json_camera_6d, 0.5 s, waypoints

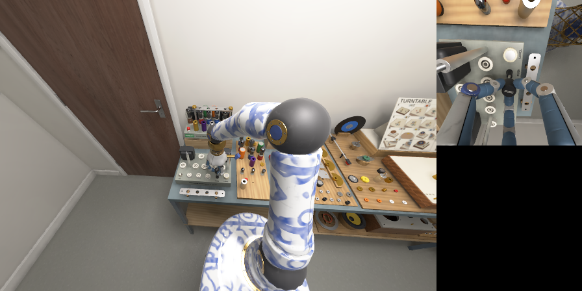R -5 122 730, 0 67 75, -53 63 -57, 18, tips 0 -17 146, 14 9 146, -16 9 146. Base. Head 3 48. Camera 1613, 0 -67 -74
{"arm": {"position": [-0.005, 0.122, 0.730], "rotation": [0.849, 0.393, -0.353, -0.528, 0.633, -0.566], "gripper": 0.018, "thumb": [0.000, -0.017, 0.146], "index": [0.014, 0.009, 0.146], "middle": [-0.016, 0.009, 0.146]}, "base": [0.000, 0.000, 0.000], "head": [0.055, 0.837]}

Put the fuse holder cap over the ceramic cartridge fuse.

{"arm": {"position": [-0.003, 0.130, 0.738], "rotation": [0.849, 0.394, -0.353, -0.529, 0.633, -0.566], "gripper": 0.003, "thumb": [0.000, 0.003, 0.135], "index": [-0.009, -0.007, 0.129], "middle": [0.010, -0.005, 0.129]}, "base": [0.000, 0.000, 0.000], "head": [0.055, 0.837]}
